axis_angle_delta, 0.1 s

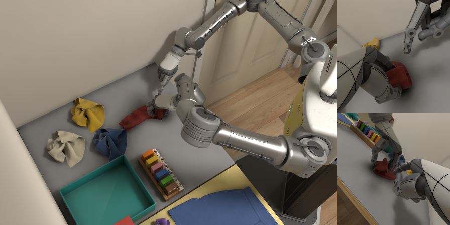R 666 -109 37, 11 32 -94, 32 88 34, 0, tips 27 86 101, 31 118 131, 5 44 71, -10 41 63. L 650 23 21, 13 0 -99, -99 -2 -13, 30, tips 15 -30 133, 25 -75 135, 7 -77 135, -12 -75 131. Base. Camera 452 919 1504, 9 -52 -85, -96 -26 6

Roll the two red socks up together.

right position: 0.0 0.0 0.0; thumb: 0.0 0.0 0.1; index: 0.0 0.1 -0.1; middle: 0.0 0.0 0.0; ring: 0.0 0.0 0.0
left position: 0.0 0.0 0.0; rotation: 0.12 0.14 -0.98 0.3; gripper: 2.5; thumb: 0.0 -0.3 0.0; index: 0.0 0.4 0.0; middle: 0.0 0.4 0.0; ring: 0.0 0.3 0.0
base: 0.0 0.0 0.0
